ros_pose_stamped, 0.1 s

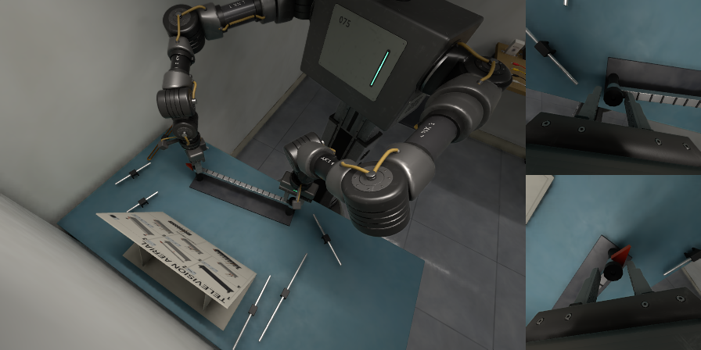R 546 -221 105, -1 0 -100, -19 -98 0, 46. L 363 105 104, -1 0 -100, 41 -91 0, 41. Base. Camera 745 313 861, -40 -39 -83, -77 63 8
right_pose: {position: {x: 0.5462, y: -0.2206, z: 0.1046}, orientation: {x: -0.996, y: 0.093, z: 0.004, w: 0.001}}
right_gripper: {position: 0.0461}
left_pose: {position: {x: 0.3631, y: 0.1055, z: 0.1040}, orientation: {x: 0.978, y: 0.211, z: -0.003, w: 0.000}}
left_gripper: {position: 0.0411}
base: {forward: 0.0000, left: 0.0000, turn_left: 0.000}

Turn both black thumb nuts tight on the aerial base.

right_pose: {position: {x: 0.5463, y: -0.2205, z: 0.1045}, orientation: {x: -0.995, y: 0.098, z: 0.004, w: 0.000}}
right_gripper: {position: 0.0462}
left_pose: {position: {x: 0.3632, y: 0.1056, z: 0.1041}, orientation: {x: 0.978, y: 0.206, z: -0.003, w: 0.000}}
left_gripper: {position: 0.0467}
